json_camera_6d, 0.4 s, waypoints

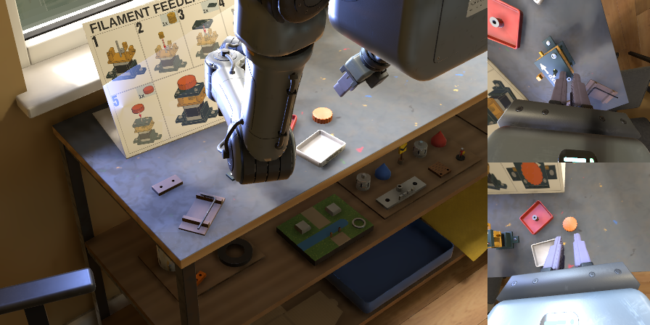R 219 -164 1743, -34 38 86, 74 -45 49, 22. L -2 -40 1660, 2 76 65, -6 65 -76, 13. Base. Camera 1148, -2 -75 -66
{"right": {"position": [0.219, -0.164, 1.743], "rotation": [-0.573, -0.810, 0.127, 0.744, -0.449, 0.495], "gripper": 0.022}, "left": {"position": [-0.002, -0.040, 1.660], "rotation": [0.998, 0.024, -0.065, -0.065, 0.651, -0.756], "gripper": 0.013}, "base": [0.000, 0.000, 0.000]}

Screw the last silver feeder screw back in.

{"right": {"position": [0.219, -0.164, 1.743], "rotation": [-0.573, -0.810, 0.127, 0.744, -0.449, 0.495], "gripper": 0.022}, "left": {"position": [-0.001, -0.040, 1.659], "rotation": [0.910, -0.284, 0.301, 0.413, 0.592, -0.692], "gripper": 0.000}, "base": [0.000, 0.000, 0.000]}
